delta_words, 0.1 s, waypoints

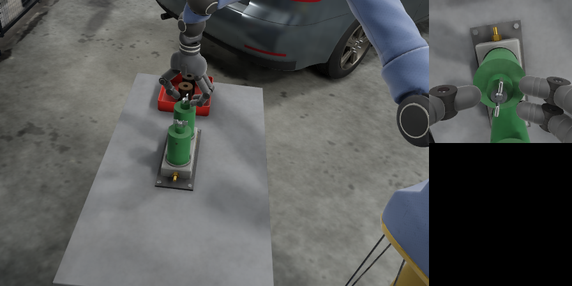R -16 737 1057, -1 100 1, 96 1 -27, 38, tips 0 -32 158, 15 28 160, -15 29 160. Base. Camera 928, 7 65 76, 99 -10 0

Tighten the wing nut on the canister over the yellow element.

R near 1 cw 3 close 11t500505501i500494500m500493500 B500500501
